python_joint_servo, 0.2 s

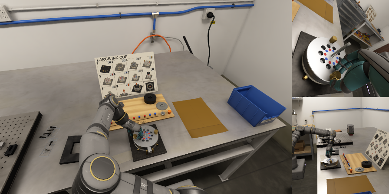R joints 108 -62 104 92 28 93 116, 415 83 73, 0 1 -100, -59 -81 0, 24, tips 12 21 104, 20 58 105, 5 58 105. Torso joints 579. Base. Camera 22 137 661, 73 -21 -65, -27 -96 0
arm.servo_j([1.880, -1.081, 1.812, 1.607, 0.496, 1.621, 2.027])
arm.gripper.move(0.024)
arm.move_thumb(0.012, 0.021, 0.104)
arm.move_index(0.020, 0.058, 0.105)
arm.move_middle(0.005, 0.058, 0.105)
torso.move(0.579)
base.move(0.000, 0.000, 0.000)

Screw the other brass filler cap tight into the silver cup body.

arm.servo_j([1.641, -0.967, 1.775, 1.846, 0.339, 1.243, 1.677])
arm.move_thumb(0.013, 0.020, 0.104)
arm.move_middle(0.005, 0.057, 0.105)
